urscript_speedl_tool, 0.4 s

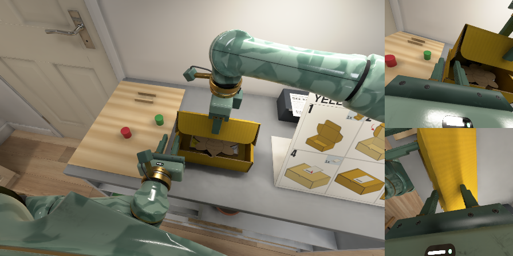R 70 403 312, -1 100 0, 21 0 98, 53. L -63 454 283, 15 21 97, 99 -2 -15, 25. Base. Head 20 54. Camera 568, 0 81 58, 100 0 0

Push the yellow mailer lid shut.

speedl(in_tool([-0.001, -0.013, 0.016, -0.15, 0.01, 0.00]), a=5) # right
rq_move(140) # right
speedl(in_tool([-0.005, -0.116, -0.035, -0.01, -0.01, 0.00]), a=5) # left
rq_move(165) # left
set_base([0.000, 0.000, 0.000])
set_head([0.00, 0.00])
